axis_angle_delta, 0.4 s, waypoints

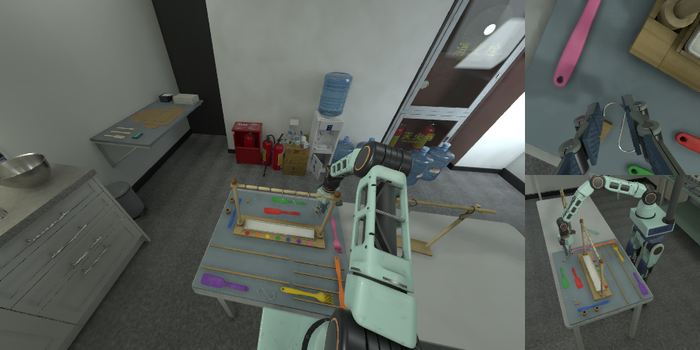R 616 -63 813, -1 -1 -100, -70 71 0, 27. Base. Camera 2 149 1598, 73 13 -67, 17 -98 0

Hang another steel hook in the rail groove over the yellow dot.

position: 1.8 4.3 14.2; rotation: -0.82 0.10 0.57 13.1; gripper: 2.5
base: 0.0 0.0 0.0
